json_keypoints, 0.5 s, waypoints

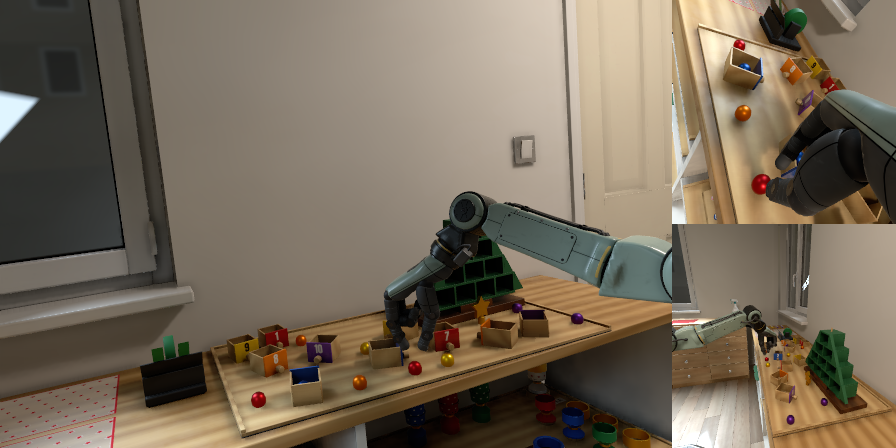R 559 223 71, 0 0 -100, 71 70 0, 4, tips 19 39 149, 21 73 150, 8 52 89, -13 49 80. Base. Camera -176 652 391, 92 -37 -10, -38 -92 -10
{"arm": {"points": [558.8, 223.2, 191.3, 550.7, 214.8, 71.3, 567.8, 231.8, 71.4], "thumb": [19.5, 39.4, 149.0], "index": [21.4, 72.9, 150.5], "middle": [8.1, 52.4, 89.5], "ring": [-13.4, 48.5, 79.6]}, "base": [0.0, 0.0, 0.000]}

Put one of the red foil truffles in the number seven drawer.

{"arm": {"points": [559.0, 223.2, 180.9, 549.8, 214.4, 60.9, 567.7, 232.0, 60.9], "thumb": [19.5, 37.5, 149.0], "index": [20.9, 74.9, 150.5], "middle": [8.3, 52.7, 89.6], "ring": [-13.4, 48.6, 79.7]}}
